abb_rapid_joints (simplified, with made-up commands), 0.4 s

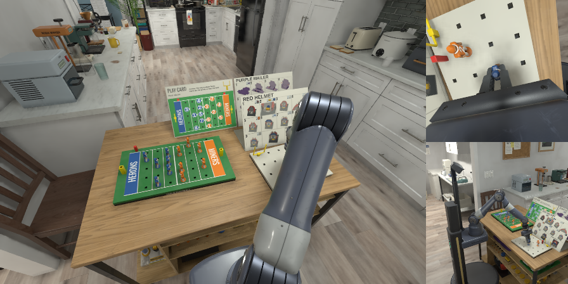R joints 40 51 79 -23 38 63, 455 -398 58, 3 -34 -94, -100 -7 -1, 15. Torso joints 476. Base. Head -14 44. Camera 21 132 726, 70 -18 -69, -25 -97 0
MoveAbsJ [39.7,50.7,78.8,-23.1,38.3,63.1], v10, fine, tool0;
g_MoveTo 14.6;
Set_torso [476.0];
Set_base [0.0,0.0,0.0];
Set_head [-14.4,43.6];

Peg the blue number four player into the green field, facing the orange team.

MoveAbsJ [39.7,50.1,78.7,-22.8,38.8,62.7], v10, fine, tool0;
g_MoveTo 0.0;
